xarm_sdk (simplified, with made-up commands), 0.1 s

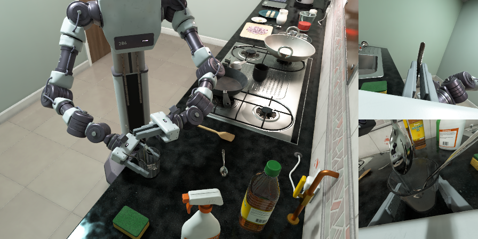R 665 -72 46, 64 69 -34, 74 -68 0, 77. L 667 -126 214, 26 -95 16, -97 -26 0, 9. Camera 1248 -202 775, -71 28 -65, 34 94 3
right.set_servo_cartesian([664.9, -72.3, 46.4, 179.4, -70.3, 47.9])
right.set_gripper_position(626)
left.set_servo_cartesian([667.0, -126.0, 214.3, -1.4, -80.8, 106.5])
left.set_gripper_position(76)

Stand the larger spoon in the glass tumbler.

right.set_servo_cartesian([665.3, -72.4, 45.4, 179.5, -70.0, 47.8])
right.set_gripper_position(547)
left.set_servo_cartesian([664.9, -124.8, 175.5, -1.3, -80.9, 106.5])
left.set_gripper_position(1)
